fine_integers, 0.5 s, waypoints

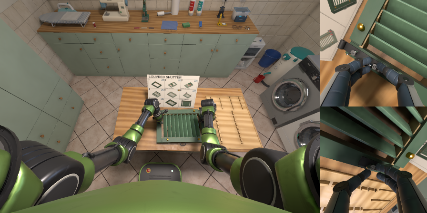R 522 -356 71, 28 -5 -96, 80 57 20, 10, tips 0 -15 145, 12 13 146, -12 13 146. L 512 13 71, 26 -8 -96, -87 -45 -20, 11, tips 0 15 146, 12 -13 147, -12 -14 147. Base. Camera 100 0 999, 49 1 -87, 2 -100 0
52164,-35650,7132,13375,25355,1303,1049,0,-1451,14527,1151,1308,14628,-1152,1307,14628,51186,1335,7073,-25870,16092,-4103,1144,0,1505,14589,1151,-1330,14665,-1152,-1369,14669,0,0,0

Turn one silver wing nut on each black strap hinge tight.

51757,-35612,6949,24118,15281,-808,1108,0,-1458,14523,1151,1395,14623,-1151,1259,14640,50752,1422,6963,-15224,28000,-4345,1139,0,1443,14499,1151,-1313,14684,-1152,-1314,14684,-2,4,1
